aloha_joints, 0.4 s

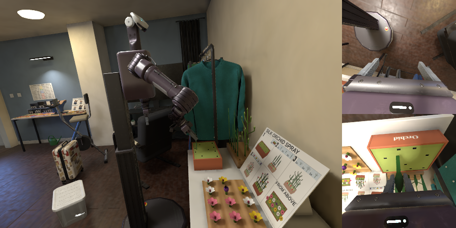R joints 47 38 -104 115 -26 -82 136, 362 -94 184, 59 -12 -80, 20 98 0, 24. L joints 50 121 -134 137 -11 -28 74, 46 365 209, 0 0 -100, 0 100 0, 110. Torso joints 923. Base. Camera 101 -1103 614, 11 97 -24, 99 -14 -10
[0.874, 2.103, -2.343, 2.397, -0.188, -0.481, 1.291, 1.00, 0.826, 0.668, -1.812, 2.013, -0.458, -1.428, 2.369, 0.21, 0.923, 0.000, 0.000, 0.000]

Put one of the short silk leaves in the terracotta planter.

[0.874, 2.103, -2.344, 2.397, -0.187, -0.482, 1.291, 1.00, 0.817, 0.632, -1.834, 1.990, -0.433, -1.455, 2.387, 0.00, 0.923, 0.000, 0.000, 0.000]
